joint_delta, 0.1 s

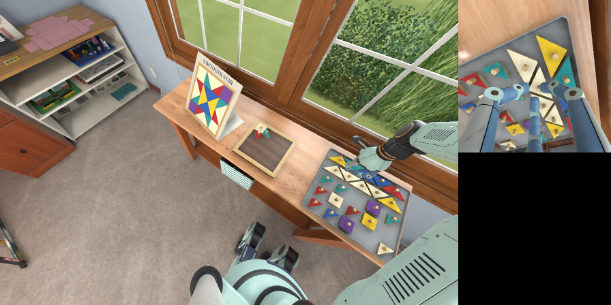R joints 4 34 89 1 46 48, 528 -37 75, -1 0 -100, 60 -80 -1, 21, tips 0 -19 147, 16 9 146, -16 9 147. Torso joints 150. Base. Camera 33 247 689, 35 27 -90, 60 -80 0

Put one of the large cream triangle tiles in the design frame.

R520517493500487470501t500500500i501501500m499501500
